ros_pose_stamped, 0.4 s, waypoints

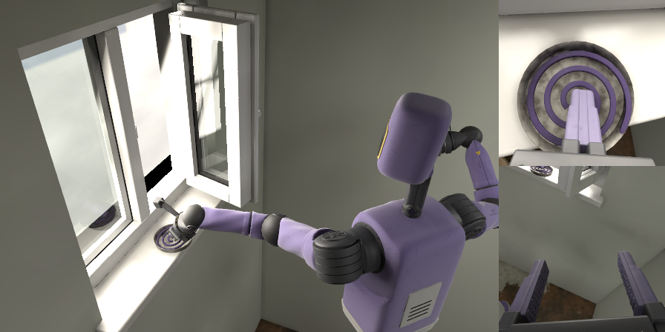R 327 -269 1626, 47 83 -30, 86 -36 36, 68. L 473 419 1409, 60 24 -76, 49 -86 11, 0. Camera -460 556 2233, 78 -32 -54, -38 -92 -1
right_pose: {position: {x: 0.3275, y: -0.2693, z: 1.6256}, orientation: {x: -0.604, y: -0.532, z: -0.561, w: 0.193}}
right_gripper: {position: 0.0680}
left_pose: {position: {x: 0.4733, y: 0.4194, z: 1.4094}, orientation: {x: -0.902, y: -0.258, z: -0.345, w: 0.036}}
left_gripper: {position: 0.0000}

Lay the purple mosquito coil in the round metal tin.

right_pose: {position: {x: 0.3274, y: -0.2697, z: 1.6255}, orientation: {x: -0.605, y: -0.531, z: -0.561, w: 0.193}}
left_pose: {position: {x: 0.4722, y: 0.4175, z: 1.4335}, orientation: {x: -0.901, y: -0.258, z: -0.346, w: 0.036}}
left_gripper: {position: 0.0032}
